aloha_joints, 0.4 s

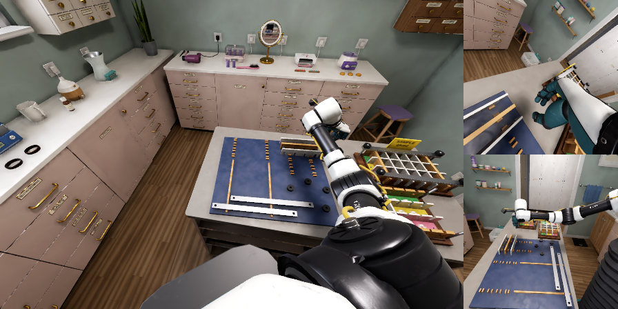R joints 22 49 68 6 -89 78, 383 -702 133, -3 -4 -100, -12 -99 5, 20, tips 15 30 125, 24 64 126, 6 64 125, -10 40 66, -22 39 60. Torso joints 433. Base. Head -26 48. Camera 63 -40 674, 60 -29 -75, -44 -90 0
[0.380, 0.857, 1.180, 0.099, -1.560, 1.358, 0.20, 0.015, 0.030, 0.125, 0.024, 0.064, 0.126, 0.006, 0.064, 0.125, -0.010, 0.040, 0.066, -0.022, 0.039, 0.060, 0.433, 0.000, 0.000, 0.000, -0.452, 0.838]

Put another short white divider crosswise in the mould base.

[0.349, 0.860, 1.216, 0.127, -1.489, 1.287, 0.09, 0.015, 0.035, 0.123, 0.023, 0.060, 0.124, 0.006, 0.062, 0.124, -0.010, 0.040, 0.067, -0.022, 0.039, 0.059, 0.433, 0.000, 0.000, 0.000, -0.452, 0.838]
